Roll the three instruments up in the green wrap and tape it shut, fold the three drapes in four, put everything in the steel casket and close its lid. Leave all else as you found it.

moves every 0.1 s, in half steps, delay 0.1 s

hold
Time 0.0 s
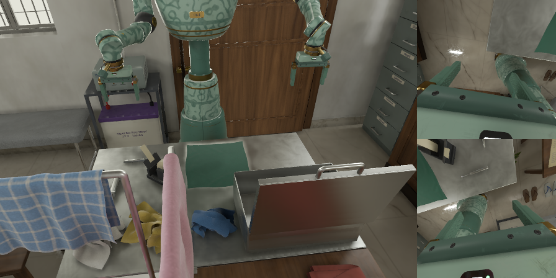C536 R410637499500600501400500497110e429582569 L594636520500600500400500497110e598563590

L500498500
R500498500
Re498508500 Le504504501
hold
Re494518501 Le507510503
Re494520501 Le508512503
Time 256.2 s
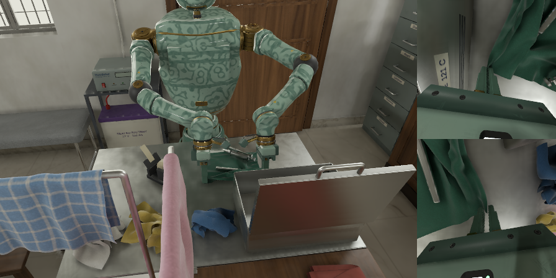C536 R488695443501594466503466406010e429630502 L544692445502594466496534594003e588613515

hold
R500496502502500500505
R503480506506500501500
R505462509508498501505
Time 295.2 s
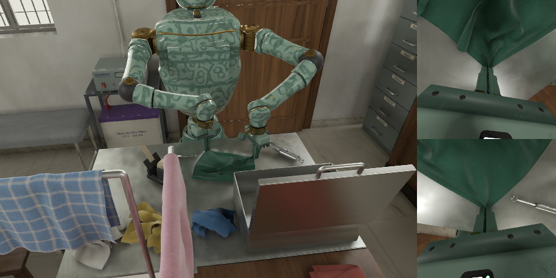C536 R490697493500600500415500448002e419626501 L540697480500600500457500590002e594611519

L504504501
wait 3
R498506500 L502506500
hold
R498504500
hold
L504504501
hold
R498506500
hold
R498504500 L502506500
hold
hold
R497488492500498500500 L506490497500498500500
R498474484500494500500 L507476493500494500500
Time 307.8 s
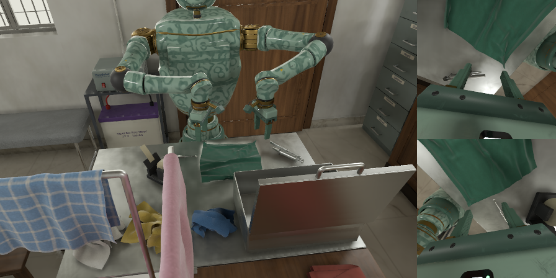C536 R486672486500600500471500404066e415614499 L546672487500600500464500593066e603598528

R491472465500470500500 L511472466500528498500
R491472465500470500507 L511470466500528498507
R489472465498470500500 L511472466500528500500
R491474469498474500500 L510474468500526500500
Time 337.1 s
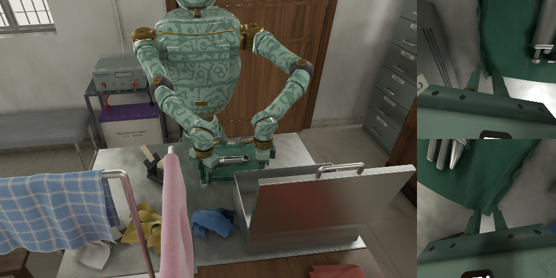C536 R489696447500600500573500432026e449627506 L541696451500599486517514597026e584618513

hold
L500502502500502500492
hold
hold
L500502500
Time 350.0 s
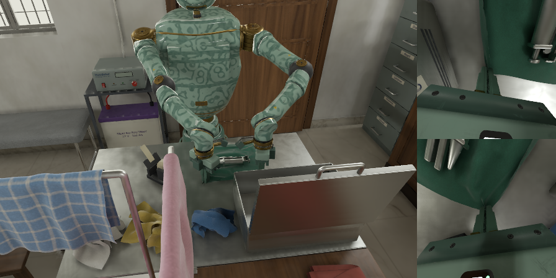C536 R489697446500600500572500431002e451627506 L541697451500599486518514597002e584619513

R498504502
hold
hold
hold
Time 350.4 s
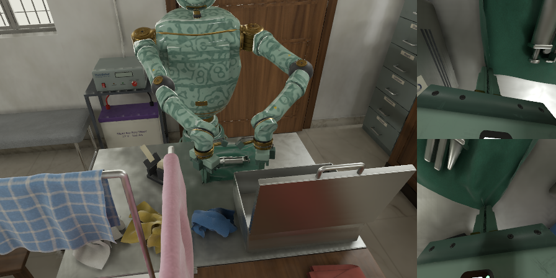C536 R489697447500600500572500431002e450627506 L541697451500599486518514597002e584619513

R498506500
hold
hold
R498504500
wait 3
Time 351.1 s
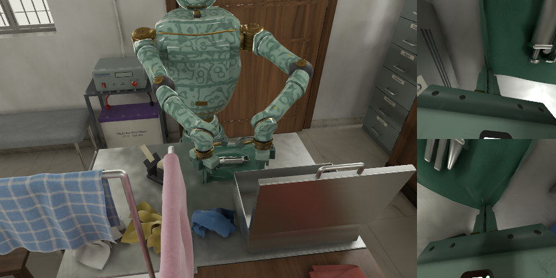C536 R489697447500600500572500431002e451627506 L541697451500599486518514597002e584619513

hold
hold
hold
R498506500
hold
R498504500
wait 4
R498506502
hold
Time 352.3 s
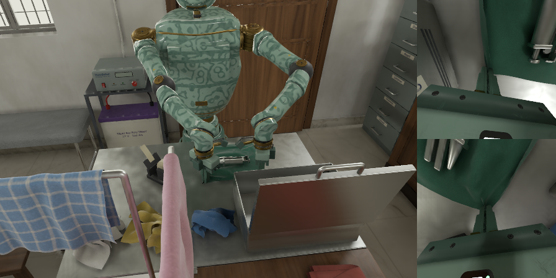C536 R489697446500600500572500431002e451627506 L541697451500599486518514597002e584619513

R498504500
hold
hold
hold
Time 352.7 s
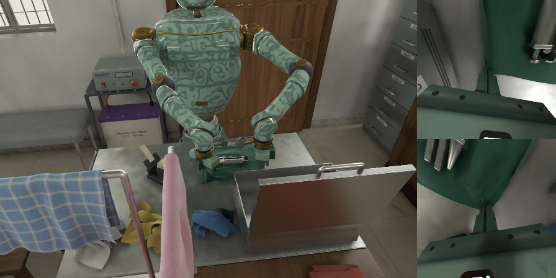C536 R489697446500600500572500431002e451627506 L541697451500599486518514597002e584619513

R498506500
hold
R498504502
hold
hold
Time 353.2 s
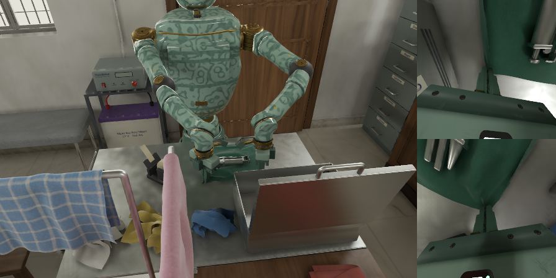C536 R489697447500600500572500431002e450627506 L541697451500599486518514597002e584619513

R498506500
hold
hold
R498504500
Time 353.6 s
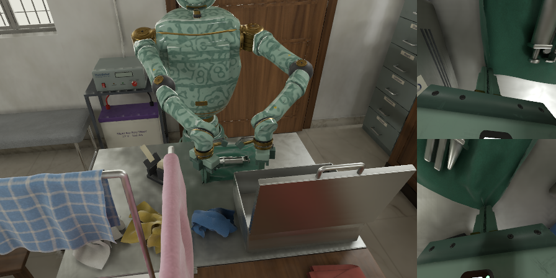C536 R489697447500600500572500431002e451627506 L541697451500599486518514597002e584619513

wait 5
R498506500
hold
hold
R498504500
hold
hold
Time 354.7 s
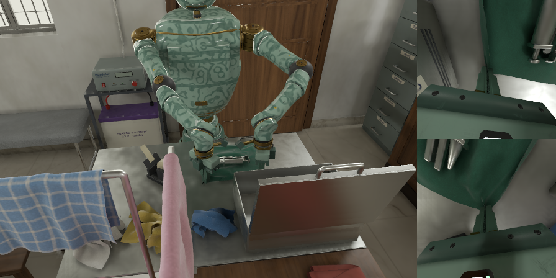C536 R489697446500600500572500431002e451627506 L541697451500599486518514597002e584619513

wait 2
R499494504500504500500 L501492504500498500500
R497484510500510500500 L501482506502496502500
R497476510500512500500 L501474506
R497474510500512500500 L499474506502496500500
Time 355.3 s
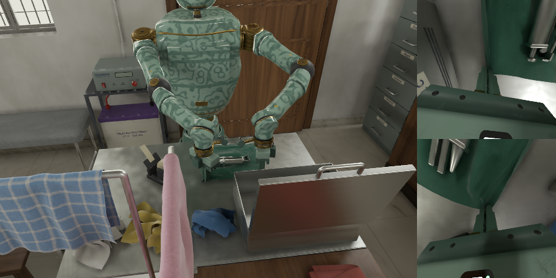C536 R489695448500600500569500428002e446628505 L542694452500599487517513598002e584618513

R499472510500512500500 L501474506502496500500
R498474512500512500500 L501476508502496502500
R496474517500512500500 L500476514502496502500
R497474523500512500500 L499474520
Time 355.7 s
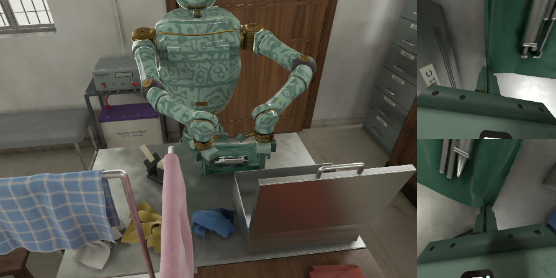C536 R488689450500600499562499422002e440629503 L542689453500599488514512598002e586615514

R500474526500512500500 L499474524502496500500
R500476526502512502500 L499476524504496499500
R498476525502512502500 L499476522
R498476525502512500500 L499476524502496500500
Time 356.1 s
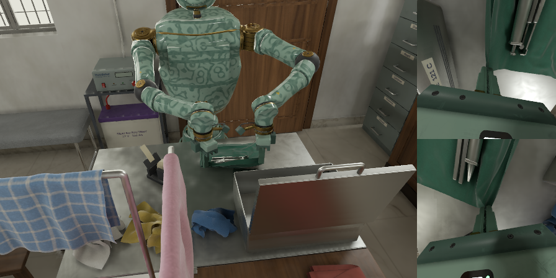C536 R488684455500600499555500416002e434629502 L541684458500599489511510599002e589611515

R498482529500512500500 L500482526502496502500
R498490531500512500500 L500488528504496501500e511484506
R498492531502512500500 L500492530
R498492531502510500500 L498492531502496500500
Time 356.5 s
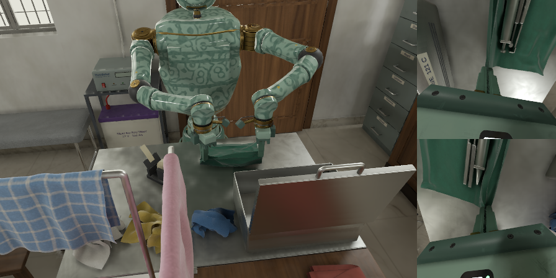C536 R488681461500600499547499412002e429629502 L541680464500600491508509599002e592608517

R499492533500510500500 L499492533502496500500
R499494533500512500500 L498492531502496500500
R498502531502512500500 L498502529504496499500
R498510529502512502500 L500512528
